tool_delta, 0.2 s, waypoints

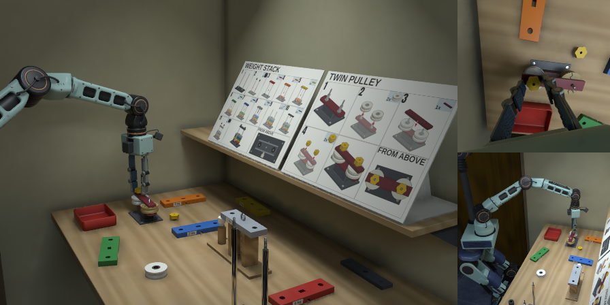R -305 534 1623, 0 100 0, 78 0 -63, 41. Camera 628, 0 25 97, 100 0 0

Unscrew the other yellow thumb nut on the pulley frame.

R500500500500500499474
